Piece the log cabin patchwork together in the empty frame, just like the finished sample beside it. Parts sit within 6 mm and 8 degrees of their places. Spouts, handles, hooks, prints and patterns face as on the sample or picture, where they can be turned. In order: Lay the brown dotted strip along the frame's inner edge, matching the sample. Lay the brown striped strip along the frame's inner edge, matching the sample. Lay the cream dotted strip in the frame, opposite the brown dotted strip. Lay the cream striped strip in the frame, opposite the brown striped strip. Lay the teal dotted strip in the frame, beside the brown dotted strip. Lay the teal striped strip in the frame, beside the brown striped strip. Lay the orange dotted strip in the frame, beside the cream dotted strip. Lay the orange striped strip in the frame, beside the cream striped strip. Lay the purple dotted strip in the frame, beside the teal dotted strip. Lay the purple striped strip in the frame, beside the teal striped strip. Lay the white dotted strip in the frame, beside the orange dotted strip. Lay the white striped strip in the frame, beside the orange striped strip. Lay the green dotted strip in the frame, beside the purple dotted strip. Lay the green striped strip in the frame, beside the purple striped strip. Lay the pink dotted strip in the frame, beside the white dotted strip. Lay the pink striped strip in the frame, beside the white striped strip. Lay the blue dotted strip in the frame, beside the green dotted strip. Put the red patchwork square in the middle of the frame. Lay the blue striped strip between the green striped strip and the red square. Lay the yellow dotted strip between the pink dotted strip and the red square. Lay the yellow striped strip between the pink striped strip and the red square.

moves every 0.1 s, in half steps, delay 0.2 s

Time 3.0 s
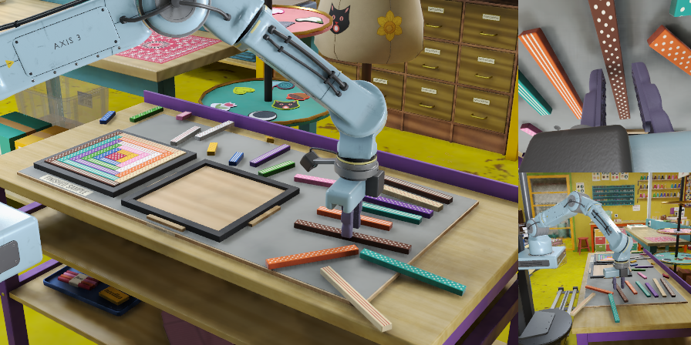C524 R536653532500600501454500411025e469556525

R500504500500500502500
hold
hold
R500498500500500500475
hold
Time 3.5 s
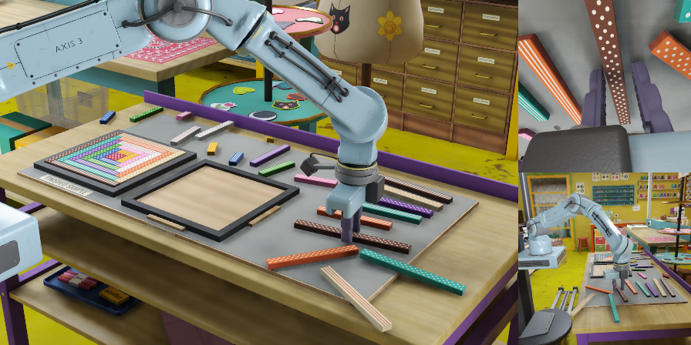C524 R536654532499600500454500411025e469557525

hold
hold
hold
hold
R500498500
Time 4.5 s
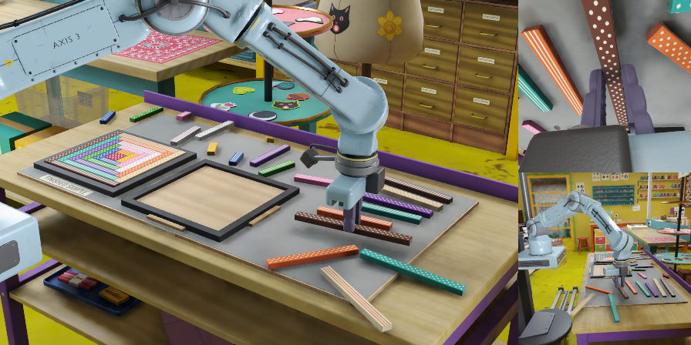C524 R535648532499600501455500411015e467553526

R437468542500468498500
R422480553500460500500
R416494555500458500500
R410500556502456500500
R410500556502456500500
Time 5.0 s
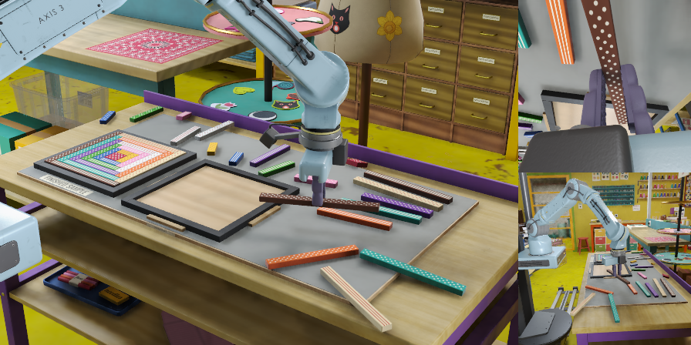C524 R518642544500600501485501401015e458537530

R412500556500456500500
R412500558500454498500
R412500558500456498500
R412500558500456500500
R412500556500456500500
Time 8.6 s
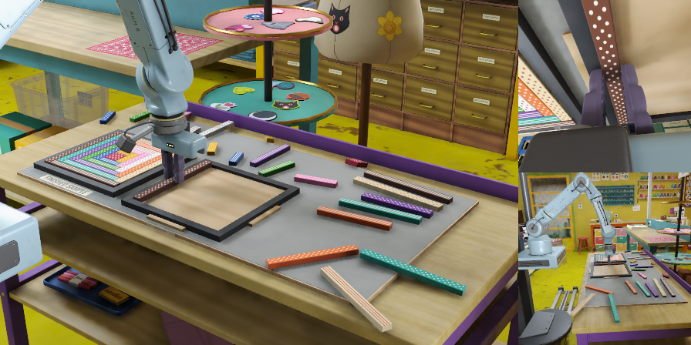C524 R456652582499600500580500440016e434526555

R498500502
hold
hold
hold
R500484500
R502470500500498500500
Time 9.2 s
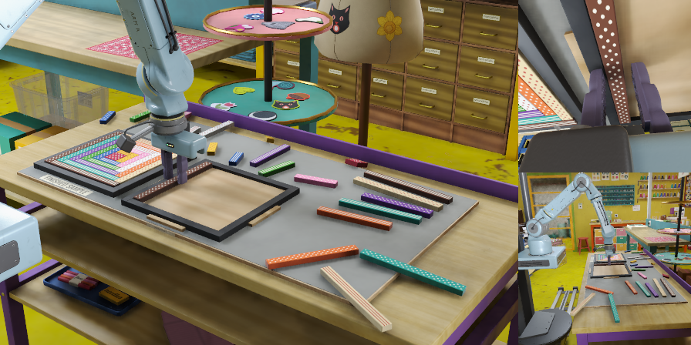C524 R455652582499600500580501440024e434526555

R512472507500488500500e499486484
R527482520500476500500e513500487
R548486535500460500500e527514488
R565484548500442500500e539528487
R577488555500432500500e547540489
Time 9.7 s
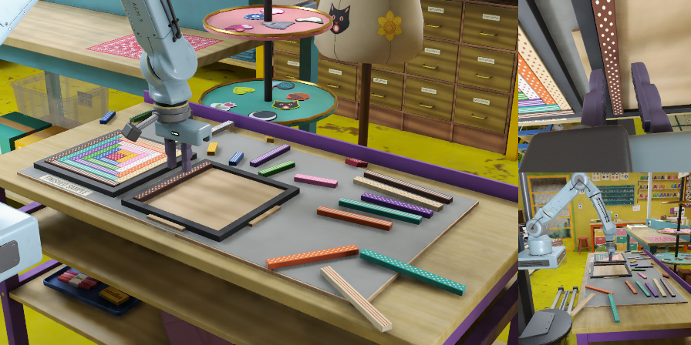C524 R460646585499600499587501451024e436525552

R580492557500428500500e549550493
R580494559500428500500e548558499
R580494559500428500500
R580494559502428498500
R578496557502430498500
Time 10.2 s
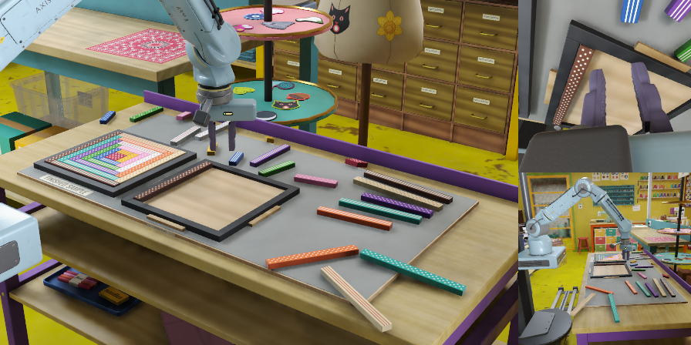C524 R481643601499600499599501514024e449539551

R573494553500434500500
R563494548500442500500
R546494537502456500500
R530496524502472500500
R515498511500486498500
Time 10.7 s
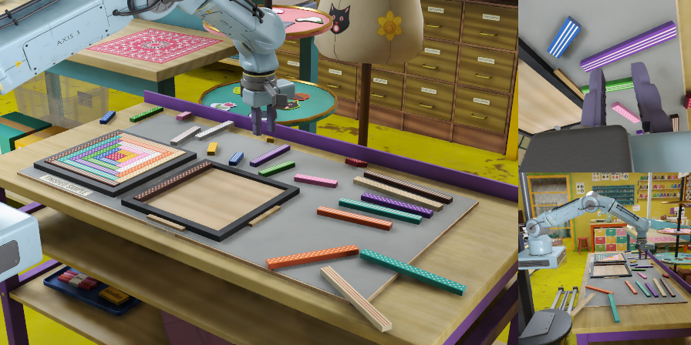C524 R500641615499600499573501568024e455559556

R504500504
hold
hold
B500497500
B500490500
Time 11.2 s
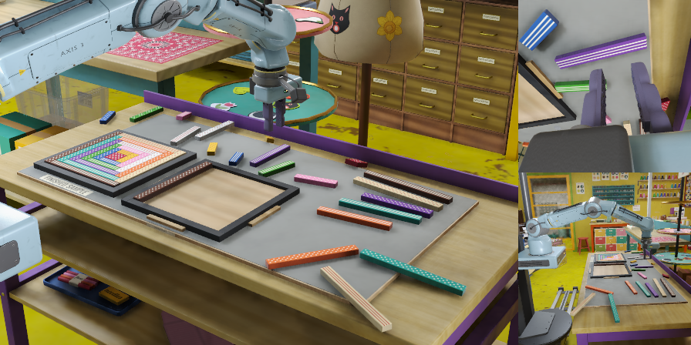C524 R503641618500600499567501575024e455562558

B500479500
B500467500
B500457500
B500449501
B500443501
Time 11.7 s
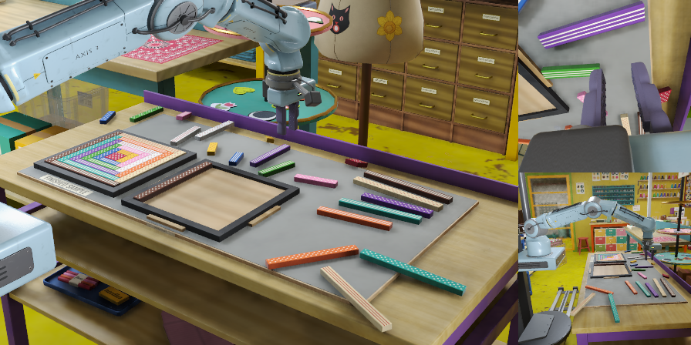C524 R514641610500600499567501575024e466561550

B500440500
B500438500
B500438501
B500440501
B500445500
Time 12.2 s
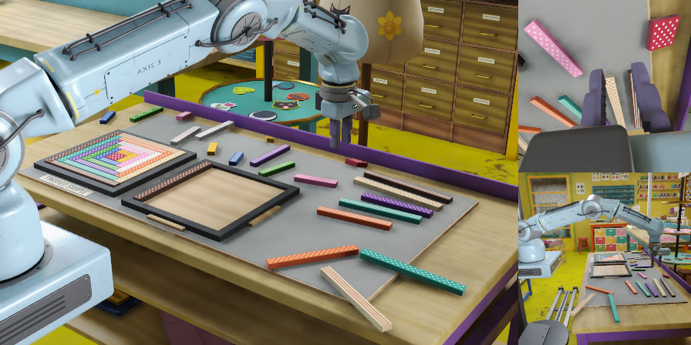C524 R540641590500600500566501575024e492561530

B500451500
B500459500
B500468501
B500478501
B500490500
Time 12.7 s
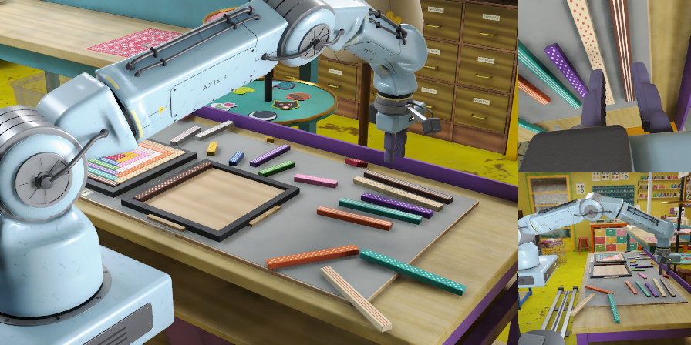C524 R560641575500600500566501575024e512561515

hold
hold
hold
hold
R506512502
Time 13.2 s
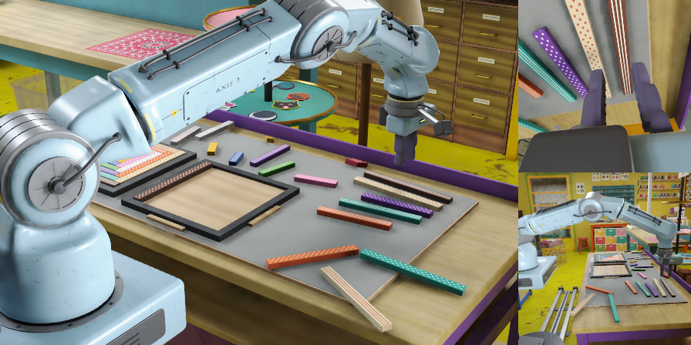C524 R562641573500600500566501575024e514561513

R510526507
R511532509
R512526507
R508516505
hold
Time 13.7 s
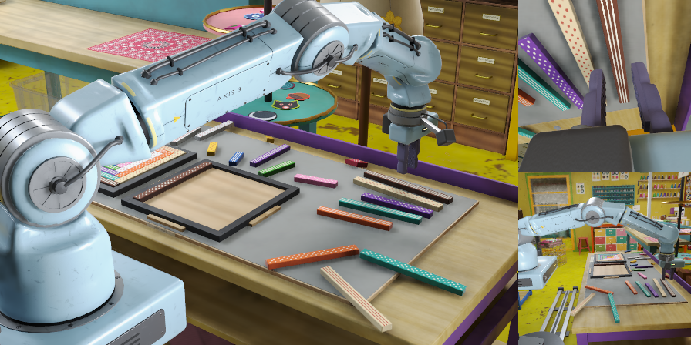C524 R564647575500600500566501575024e515569516

hold
hold
R500506498
R500514498
R498522498502500502500
R498526500
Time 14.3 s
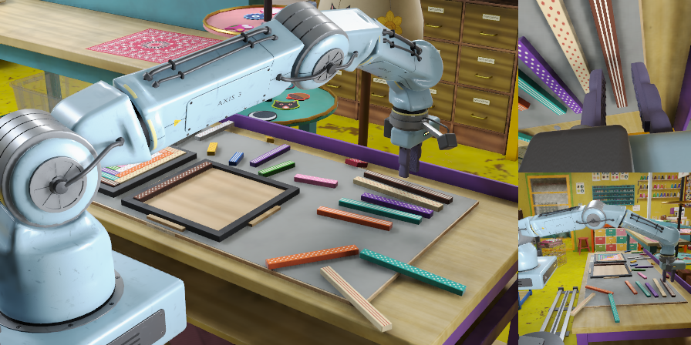C524 R564648575500600500566501575024e515570516

R500520500500500500500
R500512500
R500504500
hold
hold
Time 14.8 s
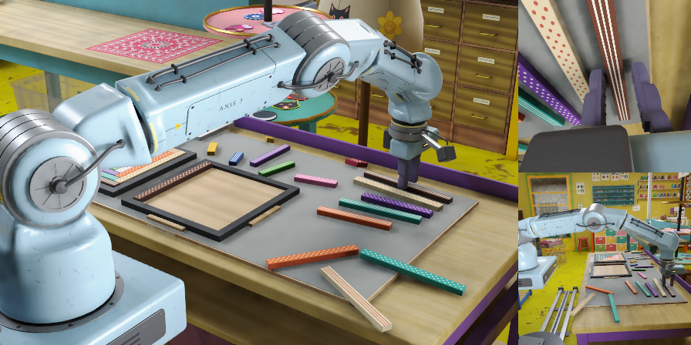C524 R564653575499600500566501575024e516573516

R500500500
R500500500500500500476
hold
hold
hold
hold
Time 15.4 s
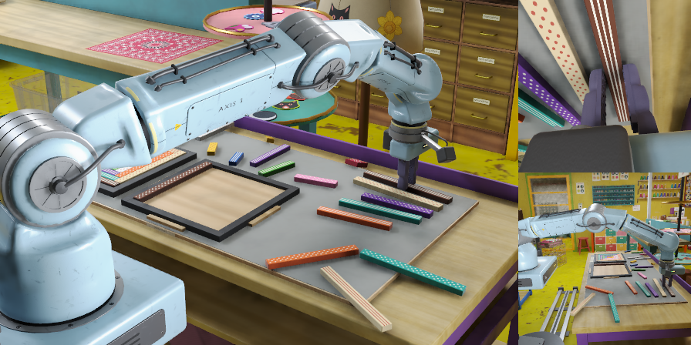C524 R564653575499600500566501575016e516573516

hold
R500498500
R500484500
R498468500
R488464495
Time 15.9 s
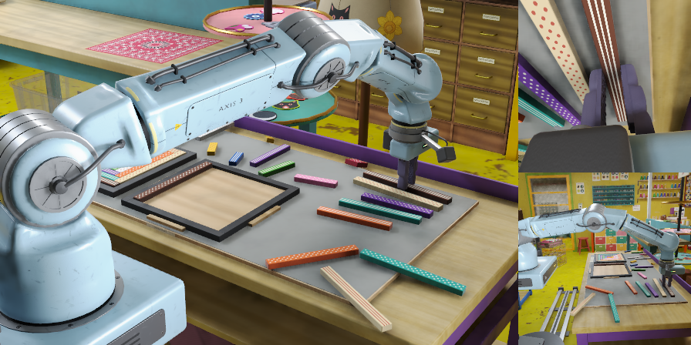C524 R564652575499600500566501575015e516572516

R474470492
R453470487500498500500
R431470481
R413478476498498500500
R406492474498498500500
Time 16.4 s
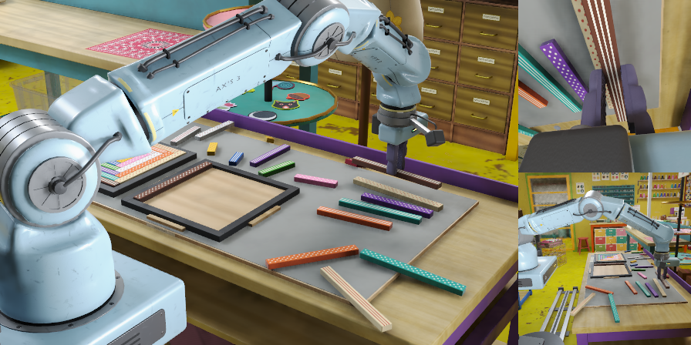C524 R554643572499600500566500575015e513555511

R400500473
R398500473500498500500
R398500473
R400500473498498500500
R402500473498498500500
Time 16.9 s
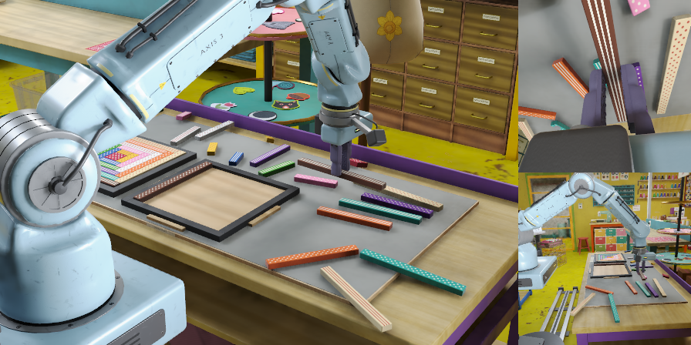C524 R527642564500600500564500577015e504536508

R398500473498496500500e458458505
R400500471e455462507
R400500473498498498500e449464513
R400500473e445466518
R400500473500498500500e441468520
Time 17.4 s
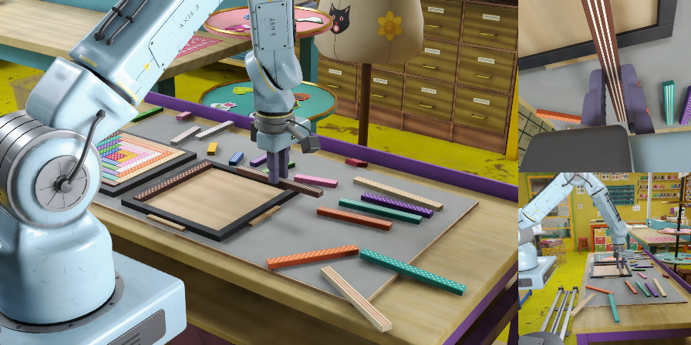C524 R499642556502600498563500578015e491524510

R400502473500496500500
R402504473
R409510476498498500500
R417516478
R439516486
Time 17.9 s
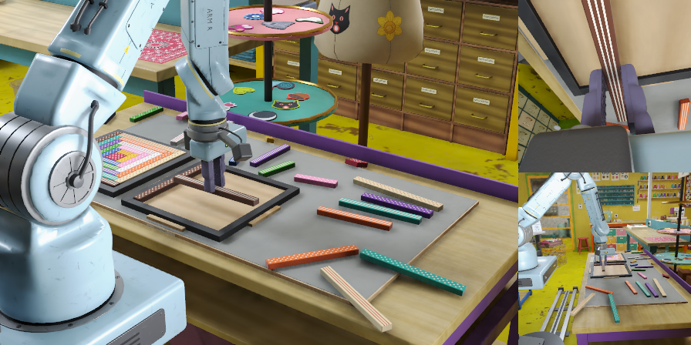C524 R472643549502600498561500579015e473517517

R461510489
R482506495
hold
R500500500500498500500
hold
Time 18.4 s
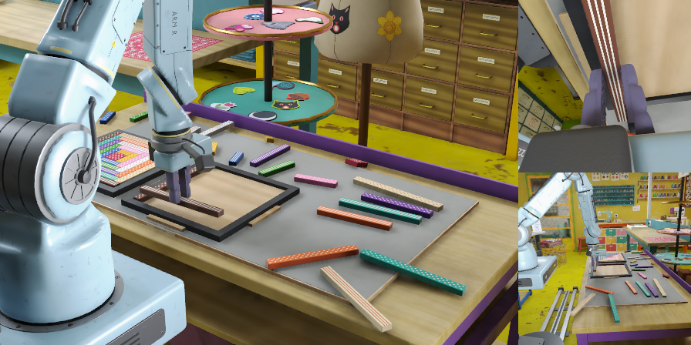C524 R463646546502600497561501579015e465517521

hold
R502498498500500498500
R504498494
R504508494
R502522498
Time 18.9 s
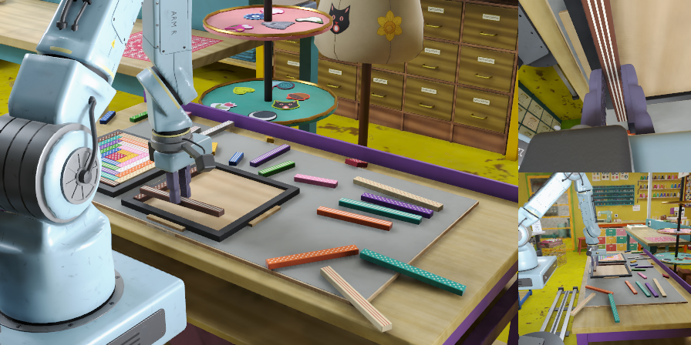C524 R463646545503600497560500580015e464517521

R500524500
R498516500
R498508502
R496504502
R498504502502500502500
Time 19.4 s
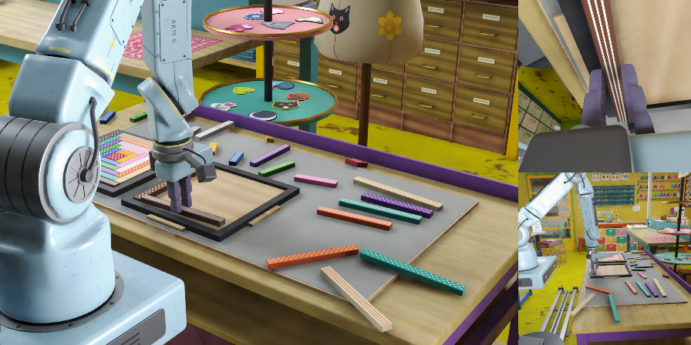C524 R463650545503600497560500580015e463520525

R498506500504500504500
R500506498504500506500
hold
R500502498502500502500
R498500498
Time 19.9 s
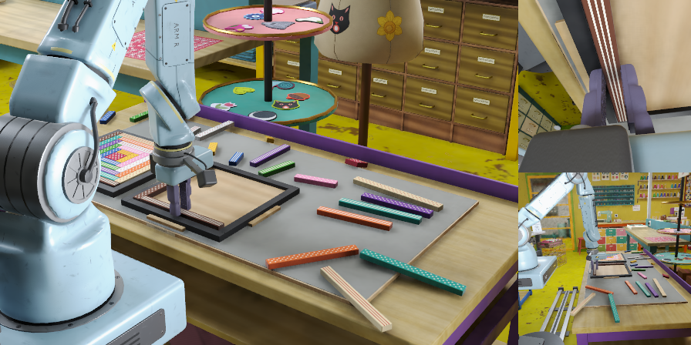C524 R463651545500600500560500580015e465521525

R500500498
R500500498
hold
hold
R500500498498500500510
hold
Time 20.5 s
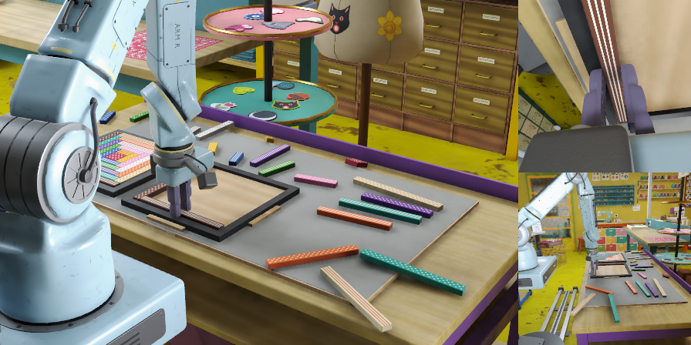C524 R462651545500600500560500580015e465521525

hold
R498500500
hold
hold
hold
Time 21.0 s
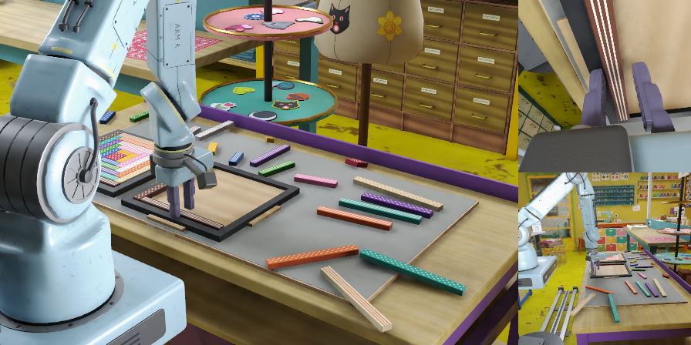C524 R462651545500600499560501580025e465521525

R500484500
R504470500
R518472503
R534482508
R561486512500502500500
R587488518
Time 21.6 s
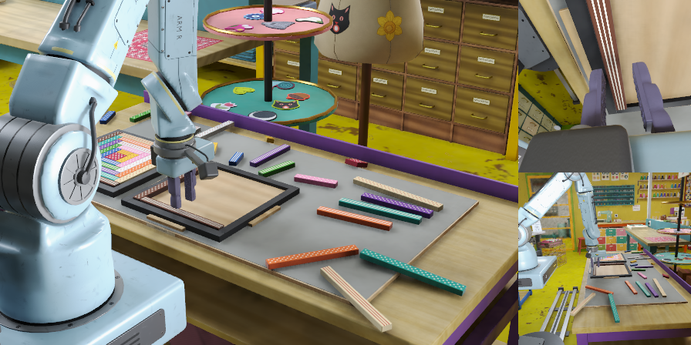C524 R465646545500600500560500580025e470518519

R601494521500502500500
R605498523500502500500
R605500523500502500500
R605500523500504500500
R605500521
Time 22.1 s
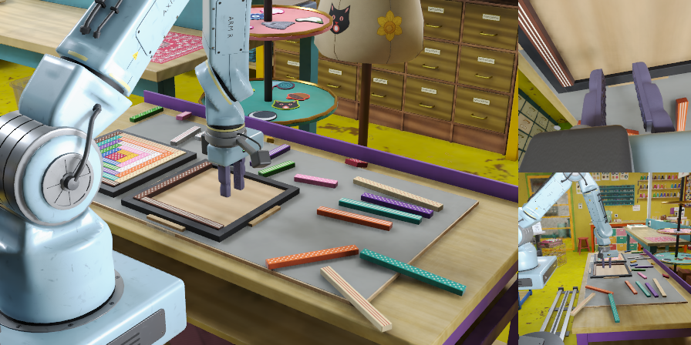C524 R489644551500600500562501579025e490523510

R605500521
R603500523500502500500
R603500523
R603500523500502498500
R605500521500504498500
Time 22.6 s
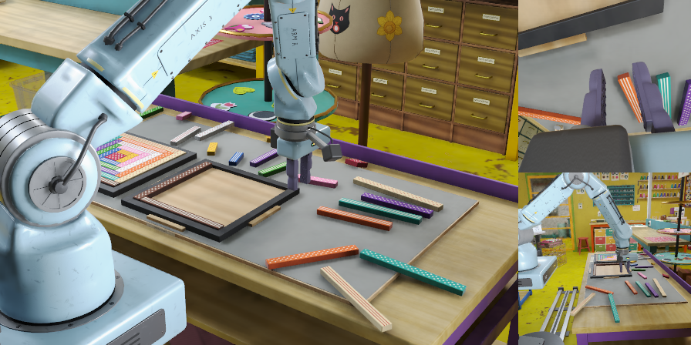C524 R518644557499600499563501577025e505534505

R603500521
R601502521500502500500
R593508522
R583512520500502498500
R563512514
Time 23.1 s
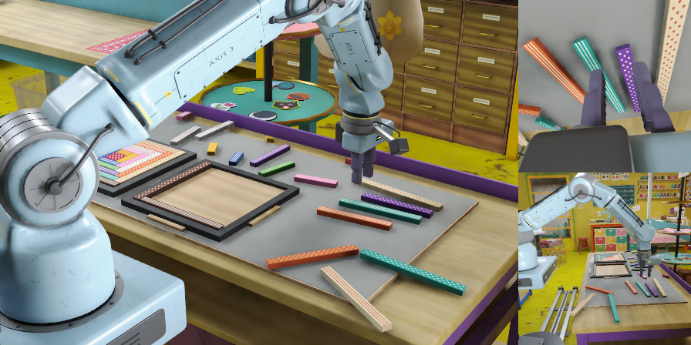C524 R546645564499600499565501576025e514549506

R540508509
R518504505
hold
hold
hold
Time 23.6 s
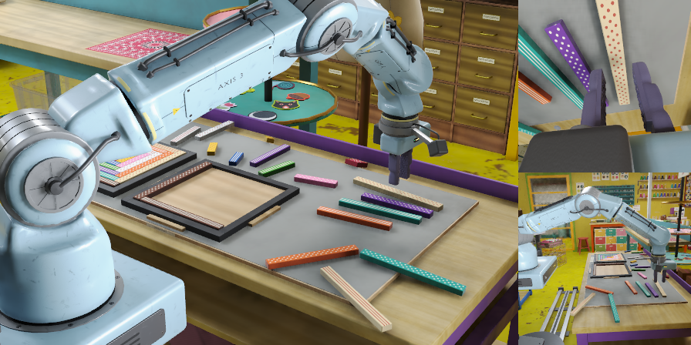C524 R558647566500600499566501575025e517557508

R500506502
R500514504
R500524504500502502500
R498528504
R498522504
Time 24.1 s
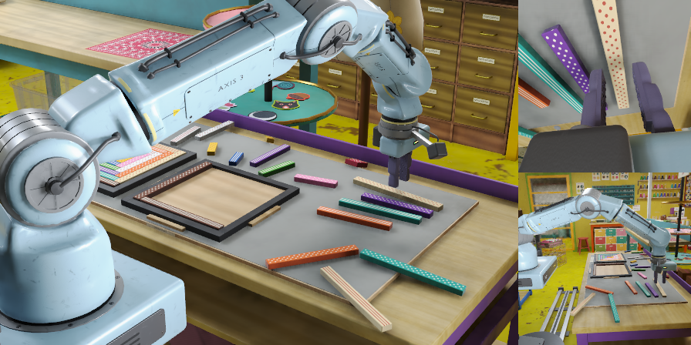C524 R558650567499600499566501575025e517560509

R500512502
hold
R500502500
hold
hold
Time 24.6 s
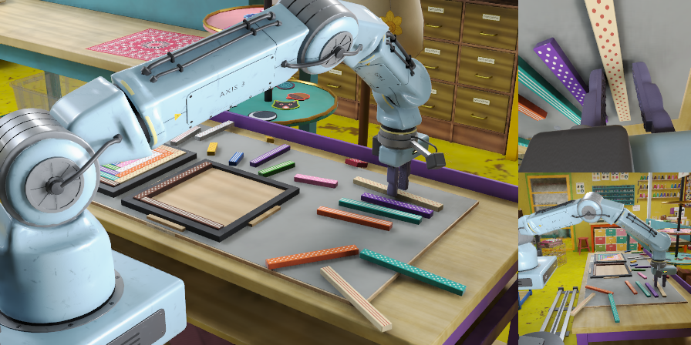C524 R558653568499600499566501575025e517562510

R500500500502500500475
hold
R500500500500500500500
R500500500
hold
hold
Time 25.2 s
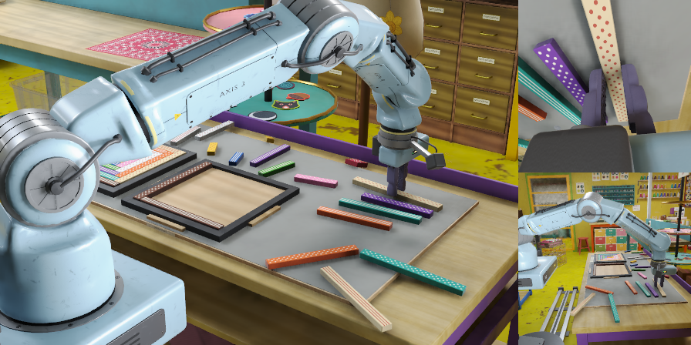C524 R558653568499600500566501575015e517562509

R500492500
R500476500
R492464499500504500500
R478464497500512500500
R456468493500528500500
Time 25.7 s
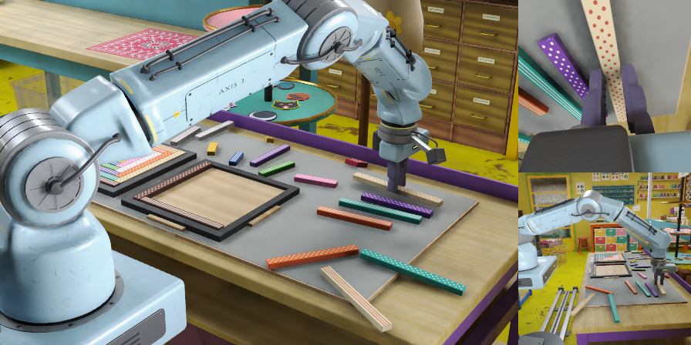C524 R558649568499600500567501574015e516559509

R429468487502548500500
R405476486502562500500
R393488483502570500500e437418514
R391498483502574500500
R389498483502574500500
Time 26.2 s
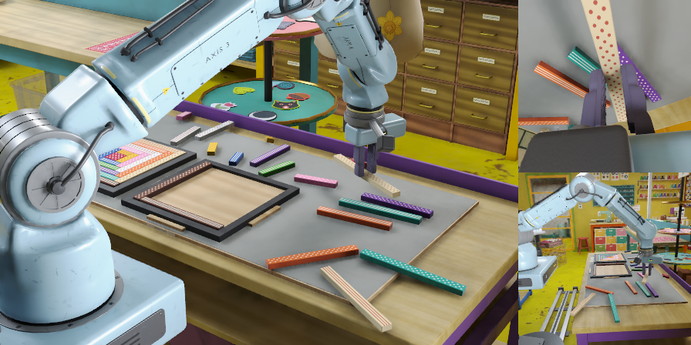C524 R537642564500600502593500536015e506539509

R389500483502574502500
R389502483502574502500
R393506483502572502500
R401512485502566502500
R421516489502552502500
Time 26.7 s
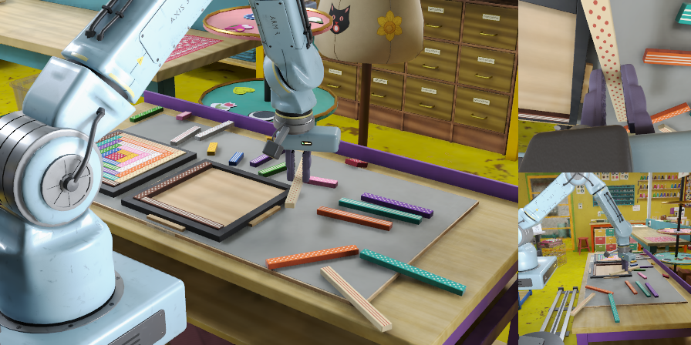C524 R507643559501600503594500467015e486524515

R443516490502538500500
R468510494500522500500
R488504499
hold
hold
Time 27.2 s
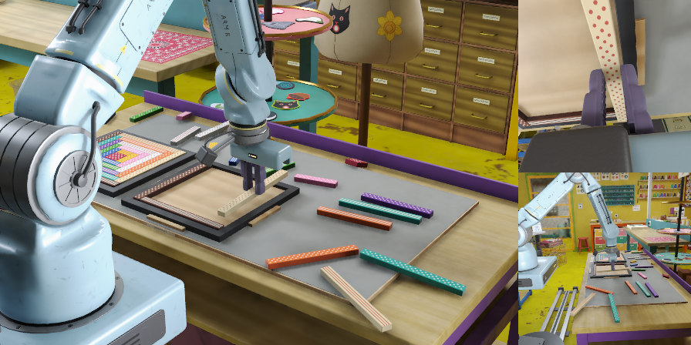C524 R493646556502600504580501440015e476522521

hold
R500500498
R500502494
R500512496
R502522500
R502522500
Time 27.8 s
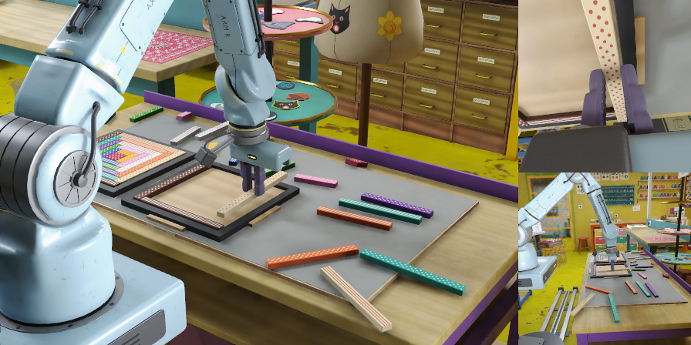C524 R493647556502600503580501440015e476523521

R500516498
R498508498
R496504498
R498502498498500502500
R500504498494500504500
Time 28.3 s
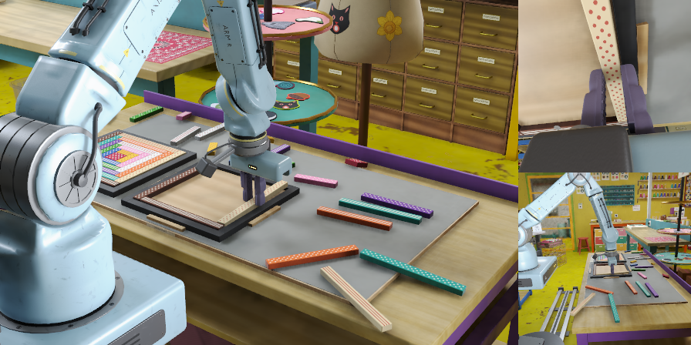C524 R493651555502600504580501440015e477525523

R502506500494500504500
hold
R502502500500500502500
hold
R502500500
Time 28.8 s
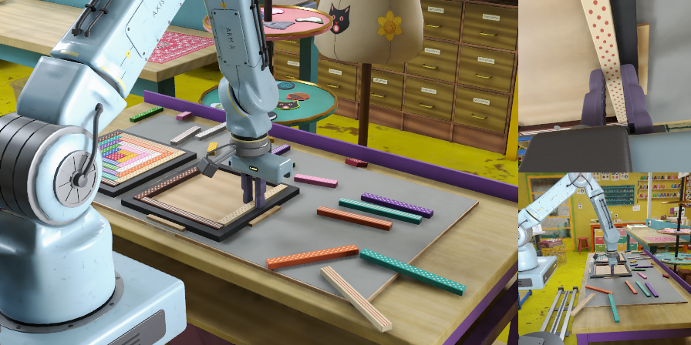C524 R493652555499600500580501440015e479527523

hold
hold
R500500500500500500510
hold
R498500502
hold
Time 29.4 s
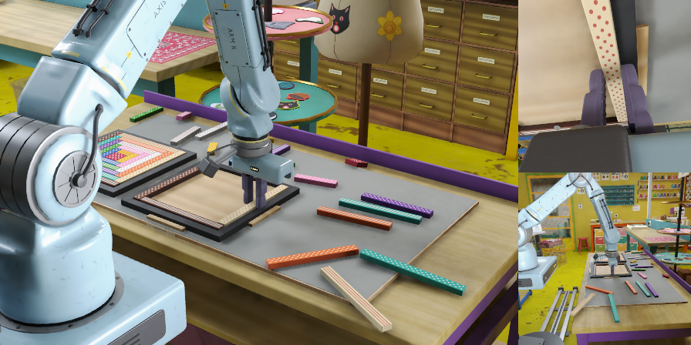C524 R494652555499600500580501439024e479527523

R500500500
hold
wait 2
R500484500
R500470498500502500500
R507472486500510500500
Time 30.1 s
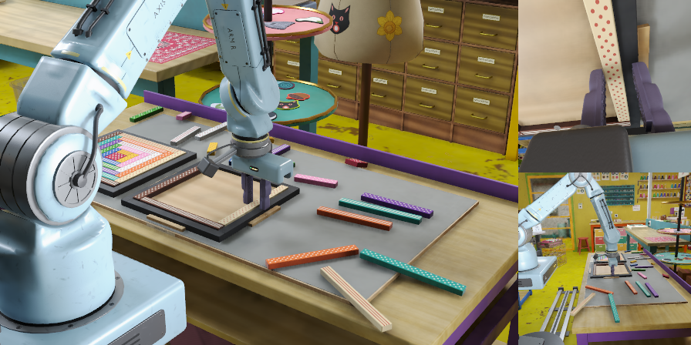C524 R493650555499600500580501440025e478526523

R516482473500522500500
R530486448500542500500
R539488428498560500500
R546492417498568500500
R550498413500572500500
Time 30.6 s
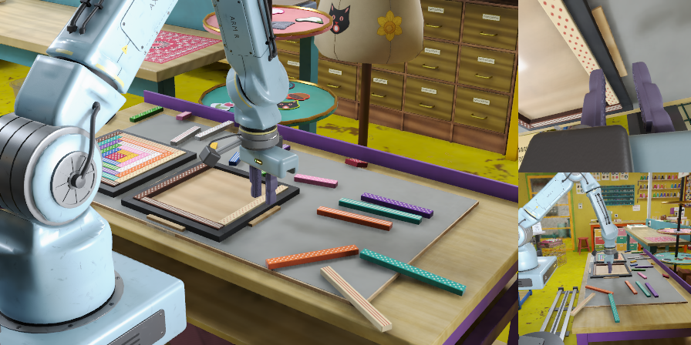C524 R499645545499600500558500418025e479520516

R550500411500572500500
R550502411500572500500
R548500413500572500500
R550500411498572502500
R550500411498572500500
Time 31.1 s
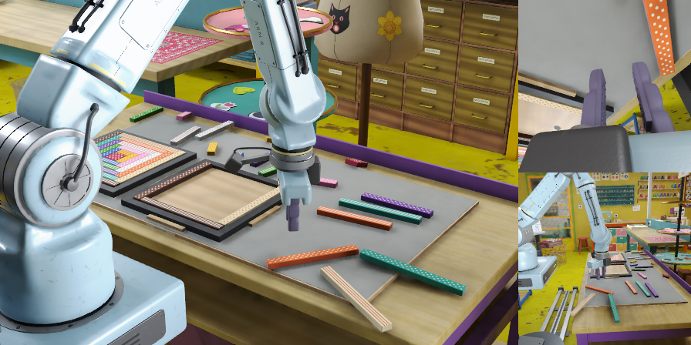C524 R513645521499600500492500400025e488517505

R548502411500572500500
R548502413500572500500
R548502415500570500500
R543506423498564500500
R539512428498556500500
